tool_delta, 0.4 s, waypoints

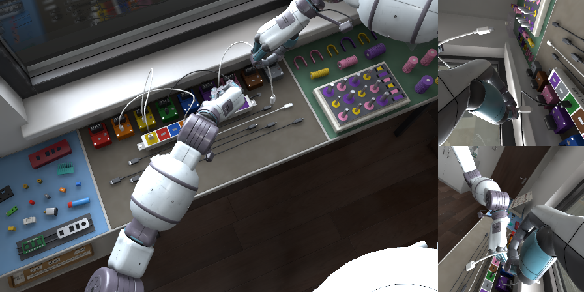R 117 957 610, -19 98 -10, -89 -22 -41, 0, tips 24 49 134, 28 65 136, 9 56 79. L -3 1121 621, -26 62 74, -90 13 -42, 0, tips 21 -46 155, 25 -65 155, 8 -55 83. Base. Camera 1299, 0 93 37, 100 0 0

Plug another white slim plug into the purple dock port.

R445479530489499498500t501512493i502490494m500500500 L510511574500499500501t500487496i501509497m500500500 B500500500
